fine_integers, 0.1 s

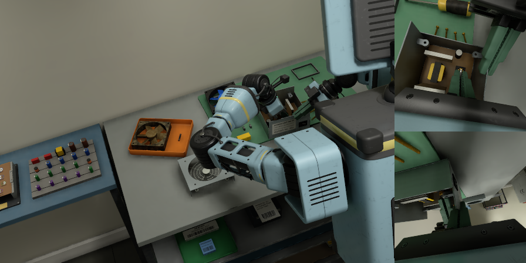R 481 68 92, 3 80 -60, -100 3 0, 2. L 523 95 63, -2 -50 -86, -100 3 0, 5. Base. Camera -571 575 1235, 69 -10 -71, -26 -96 -13
48112,6844,9152,-16337,16811,8193,199,52298,9494,6298,18905,-19513,5067,546,0,0,0

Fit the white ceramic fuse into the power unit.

48095,6844,8348,-16356,16858,8186,32,52413,9575,5100,18943,-19512,5001,46,-10,10,2
